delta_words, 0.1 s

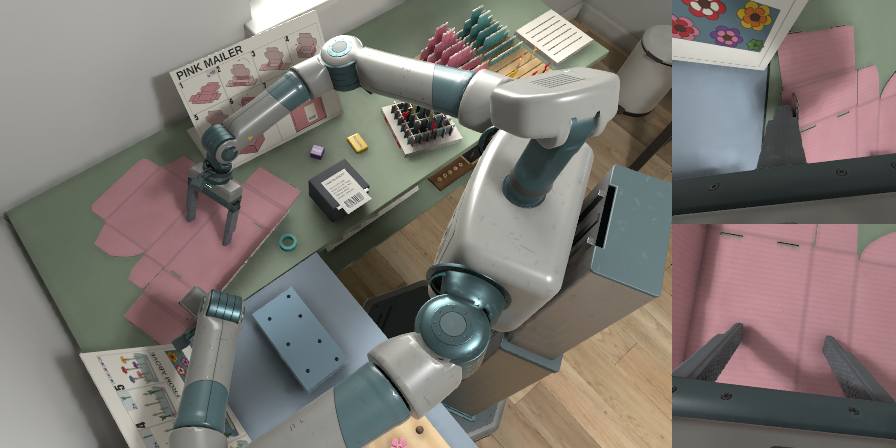R -293 1166 611, -24 90 -35, -83 0 56, 109. L -279 1144 369, -36 90 25, -73 -44 53, 0. Base. Camera 1185, 3 88 47, 100 -3 0

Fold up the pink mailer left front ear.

R down 14 tipaway 0 open 1 L left 24 up 10 away 25 tipnear 4 cw 10 tipleft 3 B500500500
